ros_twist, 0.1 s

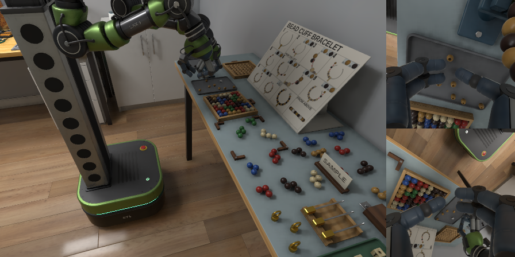R 384 -307 962, 0 26 -96, -71 68 19, 13, tips 0 -16 129, 12 14 130, -12 14 130. L 512 -74 833, -6 2 -100, 98 20 -6, 12, tips 0 15 129, 12 -15 131, -12 -14 131. Base. Camera 190 -990 1308, 20 75 -63, 97 -26 0

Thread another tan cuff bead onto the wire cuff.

right_twist: {linear: {x: 0.000, y: 0.000, z: 0.000}, angular: {x: 0.00, y: 0.00, z: 0.00}}
right_gripper: {position: 0.013}
right_thumb: {thumb_x: 0.000, thumb_y: 0.000, thumb_z: 0.000}
right_index: {index_x: 0.000, index_y: 0.000, index_z: 0.000}
right_middle: {middle_x: 0.000, middle_y: 0.000, middle_z: 0.000}
left_twist: {linear: {x: -0.006, y: -0.002, z: -0.005}, angular: {x: 0.00, y: 0.00, z: 0.00}}
left_gripper: {position: 0.012}
left_thumb: {thumb_x: 0.000, thumb_y: 0.000, thumb_z: 0.000}
left_index: {index_x: 0.000, index_y: 0.000, index_z: 0.000}
left_middle: {middle_x: 0.000, middle_y: 0.000, middle_z: 0.000}
cmd_vel: {linear: {x: 0.000, y: 0.000}, angular: {z: 0.00}}
